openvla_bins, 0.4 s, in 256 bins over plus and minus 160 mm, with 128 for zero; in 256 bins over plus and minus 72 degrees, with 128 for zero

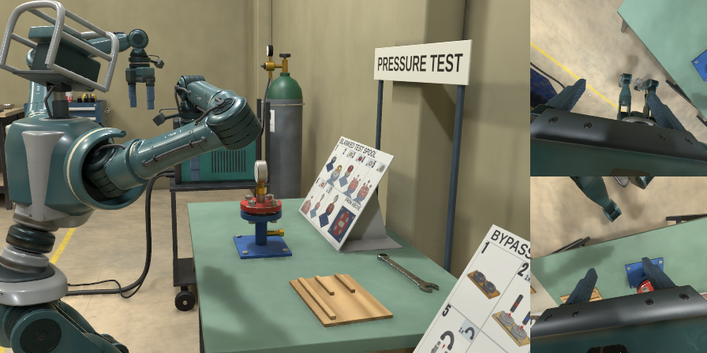R -177 -11 1298, 0 98 21, -18 -21 96, 80. L -405 -236 1699, 0 98 21, 65 16 -74, 110. Base. Camera 499, 0 -98 -21

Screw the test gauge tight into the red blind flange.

done
